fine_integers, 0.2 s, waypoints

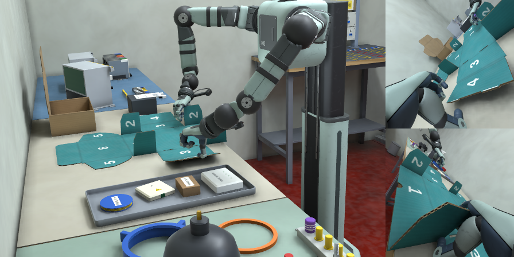R 423 -141 20, 10 37 -93, 65 68 34, 32, tips 12 9 91, 13 70 91, 5 37 62, -9 34 55. L 516 277 50, 17 -26 -95, -51 80 -31, 32, tips 13 -9 91, 13 -70 92, 5 -37 63, -8 -34 55. Base. Camera 871 1571 537, -26 -92 -29, -96 29 -5
42258,-14076,1950,-10946,-28385,-5966,3160,1242,902,9101,1288,6988,9134,494,3657,6236,-864,3353,5530,51618,27696,5026,-8476,28893,-4617,3218,1263,-863,9132,1278,-6993,9152,490,-3690,6270,-845,-3372,5511,0,0,0

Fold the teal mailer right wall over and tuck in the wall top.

41836,-12511,1895,-11464,-28304,-6061,3135,1267,931,9099,1208,6997,9181,505,3612,6282,-862,3354,5521,51648,27696,4995,-8478,28900,-4608,3177,1258,-857,9132,1304,-7021,9152,491,-3698,6269,-845,-3334,5576,0,-1,2
